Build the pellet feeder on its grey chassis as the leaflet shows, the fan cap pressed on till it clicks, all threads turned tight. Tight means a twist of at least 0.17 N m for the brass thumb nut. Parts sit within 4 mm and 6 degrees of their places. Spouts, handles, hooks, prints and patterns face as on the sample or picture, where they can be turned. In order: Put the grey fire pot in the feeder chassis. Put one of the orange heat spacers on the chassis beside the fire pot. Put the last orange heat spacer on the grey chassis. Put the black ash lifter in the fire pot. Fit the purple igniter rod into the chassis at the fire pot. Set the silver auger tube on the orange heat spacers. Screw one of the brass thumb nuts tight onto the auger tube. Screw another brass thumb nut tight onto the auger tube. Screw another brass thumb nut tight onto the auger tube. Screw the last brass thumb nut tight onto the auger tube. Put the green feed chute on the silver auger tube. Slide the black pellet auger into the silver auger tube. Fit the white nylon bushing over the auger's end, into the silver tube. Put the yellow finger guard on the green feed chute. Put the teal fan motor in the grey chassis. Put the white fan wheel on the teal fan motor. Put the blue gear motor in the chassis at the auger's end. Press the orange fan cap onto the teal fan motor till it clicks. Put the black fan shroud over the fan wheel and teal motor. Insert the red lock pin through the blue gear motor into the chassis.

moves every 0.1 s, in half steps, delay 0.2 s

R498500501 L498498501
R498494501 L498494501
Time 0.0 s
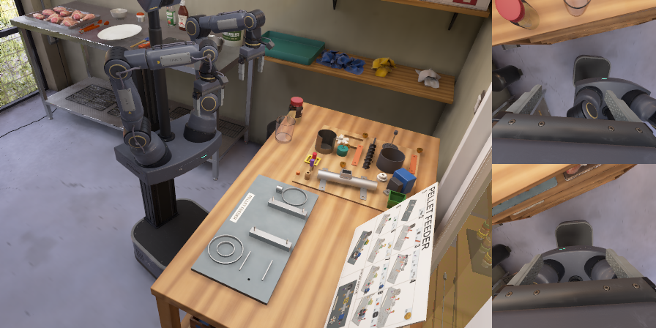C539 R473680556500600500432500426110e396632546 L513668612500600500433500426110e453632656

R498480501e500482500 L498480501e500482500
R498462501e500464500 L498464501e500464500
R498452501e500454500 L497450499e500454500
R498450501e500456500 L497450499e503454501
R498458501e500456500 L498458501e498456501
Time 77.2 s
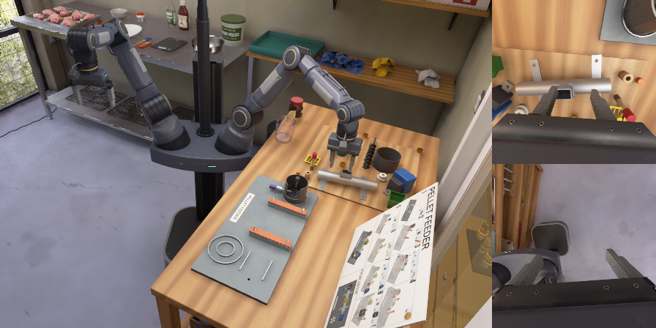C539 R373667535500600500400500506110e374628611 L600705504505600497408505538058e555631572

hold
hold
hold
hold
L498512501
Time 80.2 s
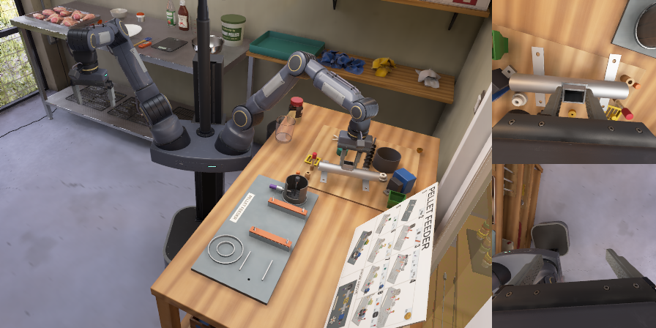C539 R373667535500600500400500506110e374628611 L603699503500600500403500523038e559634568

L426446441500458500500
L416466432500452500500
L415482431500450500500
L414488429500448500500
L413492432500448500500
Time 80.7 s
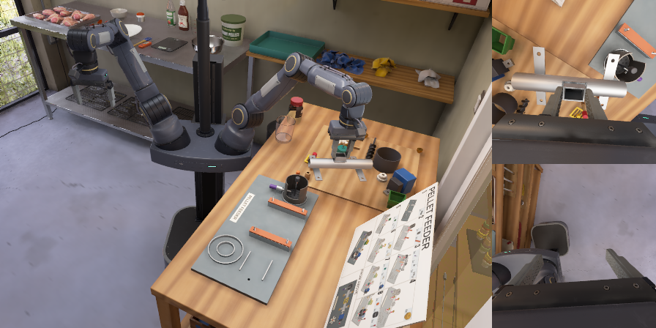C539 R373667535500600500400500506110e374628611 L587682490500600500400500492038e555634561

L413492432498450501500
L413494432498450501500e477522439
L415496431500450500500e472528433
L414498429500448500500
L415496431500448500500
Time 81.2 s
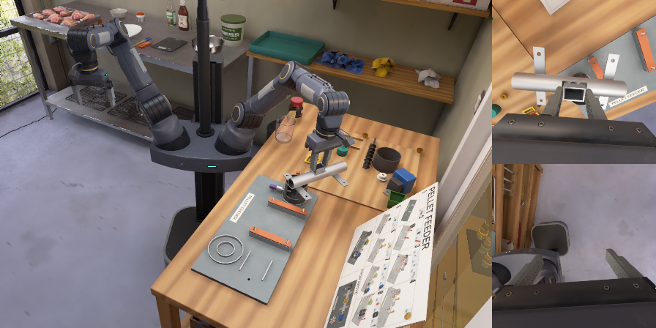C539 R373667535500600500400500506110e374629611 L566681472500600500414500449038e550638547

L413502434500448500500
L412514442500448500500
L428540453500458500500
L459570468500476500500
L488580484500490500500
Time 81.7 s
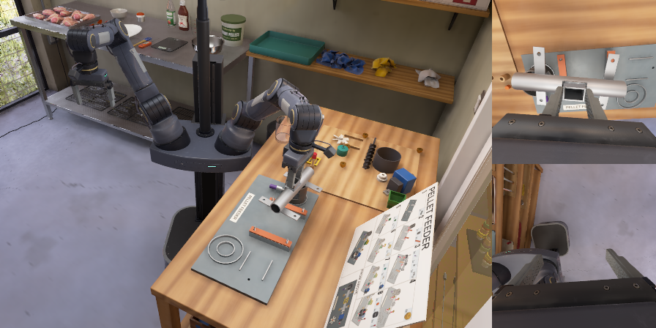C539 R373667535500600500400500506110e374629611 L544682454500600501446501416038e538647528

L502566495
L503538501
L501514502
hold
hold
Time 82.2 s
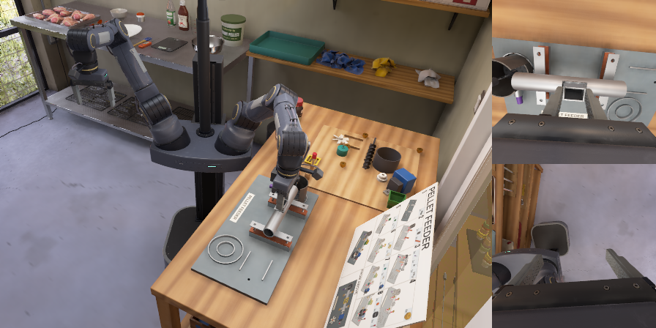C539 R373667535500600500400500506110e373629611 L538699448500600501457501410038e538649526

L500496504
hold
hold
L502504503
L502512503497500499500
L502518503
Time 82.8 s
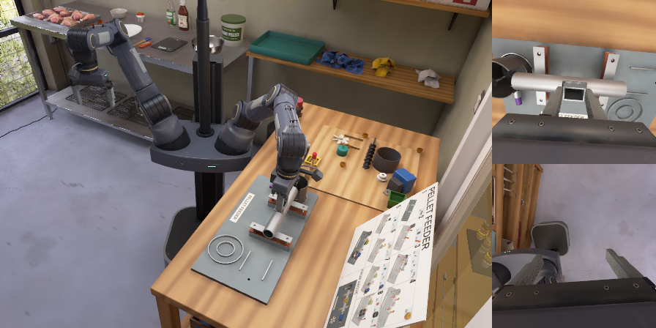C539 R373667535500600500400500506110e374629611 L538700448500600501457501410038e538649526

L500514504
L500508504
hold
hold
L499500503500500500512
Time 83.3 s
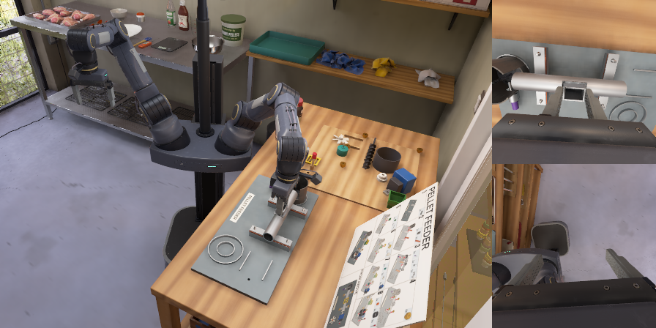C539 R373667535500600500400500506110e374629611 L539704448500600500457500410038e539649527

hold
hold
hold
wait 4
L503476505
L507456512500496500500
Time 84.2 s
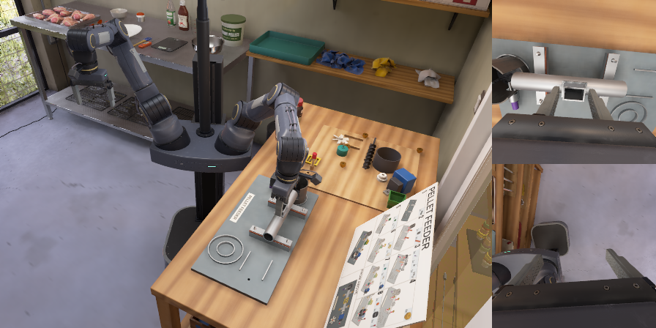C539 R372667535500600500400500506110e374628611 L538704448500600500457500410050e539649527

L525456536500486500500
L545474564500474500500e536460560
L561488585500466500500
L566492594500464500500
L568494597500462500500
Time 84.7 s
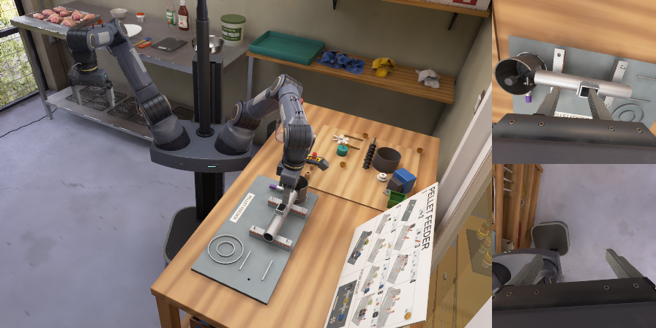C539 R372667535500600500400500506110e374629611 L545697457500600500468500405050e542644533

L568496597500462500491
L567500595501462502500
L567504595501462502500
L568506597500460500500
L566508594502462499500
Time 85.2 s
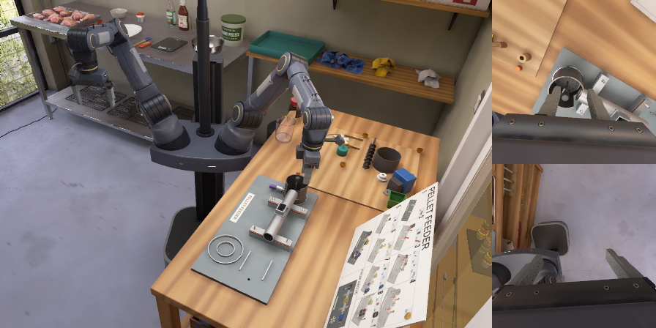C539 R372667535500600500400500506110e374628611 L562697481500600500501500400041e548632556

L566510594502462499500
L569510594500462500500
L567510595500462500500
L568510597500462500500
L567510595502462499500
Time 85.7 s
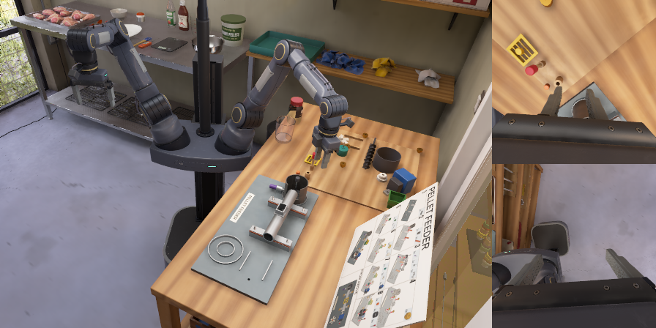C539 R373667535500600500400500506110e374628611 L579699505500600500535500406041e546626573

L567510595500462500500
L567510595500462500500
L567510595500462500500
L567512595502462499500
L565512592502462499500
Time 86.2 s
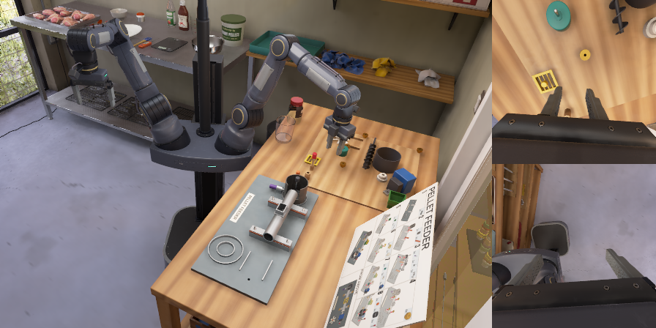C539 R373667535500600500400500506110e374628611 L596702529500600500564500424041e543623582

L567512595502462499500
L565514592500464500500
L562530587500464500500
L553546574500470500500
L538552555502478499500
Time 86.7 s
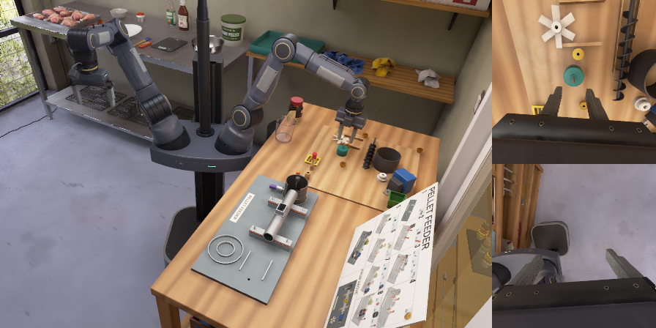C539 R373667535500600500400500506110e374628611 L613706553500600500586500449041e544624581

L523546533502486499500
L508528514
hold
hold
hold
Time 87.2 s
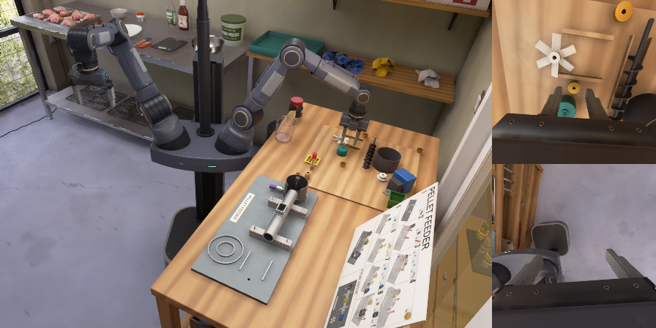C539 R373667535500600500400500506110e374628611 L621717563499600501593501462041e550627577

hold
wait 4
L499510503
L499522503497500499500
L499530503
L499526503
